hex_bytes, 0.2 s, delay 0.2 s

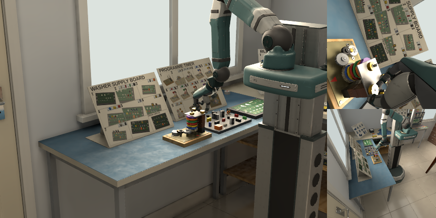R 184 706 2195, 17 94 30, -87 0 49, 11, tips 22 28 125, 19 65 125, 6 43 74. Base. Camera 1625, 0 31 95, 100 1 0

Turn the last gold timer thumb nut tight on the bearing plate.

80C7FE801800800800FFF7FE8867DD8127CD7FC800800800800800800
